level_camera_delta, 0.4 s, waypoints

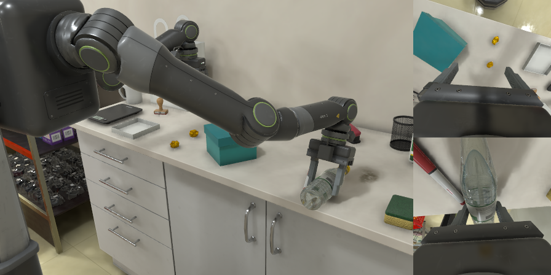R 282 535 897, -23 94 -26, 75 0 -66, 60. L -76 369 1296, 0 100 0, -85 0 53, 110. Camera 571, -2 39 92, 100 5 0

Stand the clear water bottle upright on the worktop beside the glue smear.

R508432509512512474497 L500499499500500500500
